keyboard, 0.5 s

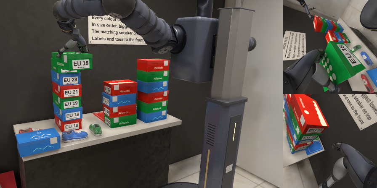R 277 142 1538, 5 99 12, -93 0 38, 96, tips 15 -25 116, 21 118 116, 4 120 117, -12 119 113, -27 112 96. L -308 86 1025, -47 83 32, -67 -10 -73, 96, tips 14 14 121, 21 -112 120, 5 -109 124, -12 -108 121, -27 -102 103. Base. Camera 508, 1 23 97, 100 -4 0

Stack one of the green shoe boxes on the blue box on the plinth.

L> a82 f3 w10 q20 x1
